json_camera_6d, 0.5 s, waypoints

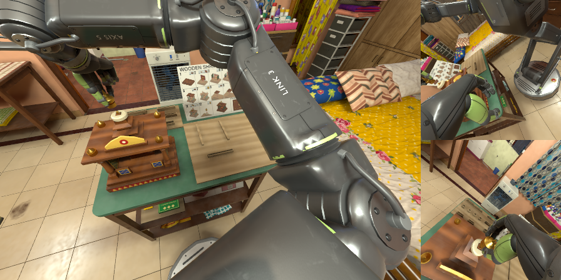R -306 -125 429, 2 64 77, -28 -73 62, 24, tips 15 25 125, 24 63 125, 6 65 126, -10 43 56, -22 42 51. L -433 173 260, 0 68 73, -94 26 -24, 33, tips 15 -23 124, 24 -71 125, 6 -71 126, -10 -40 66, -21 -39 60. Base. Head -34 48. Camera 1349, 0 -67 -74
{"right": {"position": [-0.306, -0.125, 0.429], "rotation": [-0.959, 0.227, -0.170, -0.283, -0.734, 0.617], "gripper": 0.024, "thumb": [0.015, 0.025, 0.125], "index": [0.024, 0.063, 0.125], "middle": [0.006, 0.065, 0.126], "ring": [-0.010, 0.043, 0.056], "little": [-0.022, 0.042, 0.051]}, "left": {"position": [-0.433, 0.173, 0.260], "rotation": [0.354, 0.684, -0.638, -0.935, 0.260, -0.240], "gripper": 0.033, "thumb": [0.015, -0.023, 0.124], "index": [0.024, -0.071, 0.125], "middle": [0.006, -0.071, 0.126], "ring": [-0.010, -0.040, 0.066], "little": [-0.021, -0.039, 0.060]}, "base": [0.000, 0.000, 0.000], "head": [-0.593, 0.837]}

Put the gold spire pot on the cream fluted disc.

{"right": {"position": [-0.305, -0.122, 0.432], "rotation": [-0.959, 0.226, -0.171, -0.283, -0.736, 0.615], "gripper": 0.009, "thumb": [0.016, 0.039, 0.122], "index": [0.023, 0.058, 0.124], "middle": [0.006, 0.058, 0.123], "ring": [-0.011, 0.043, 0.056], "little": [-0.021, 0.041, 0.051]}, "left": {"position": [-0.433, 0.173, 0.260], "rotation": [0.354, 0.684, -0.638, -0.935, 0.260, -0.240], "gripper": 0.033, "thumb": [0.016, -0.023, 0.124], "index": [0.024, -0.070, 0.126], "middle": [0.006, -0.071, 0.126], "ring": [-0.010, -0.040, 0.066], "little": [-0.021, -0.039, 0.059]}, "base": [0.000, 0.000, 0.001], "head": [-0.590, 0.837]}
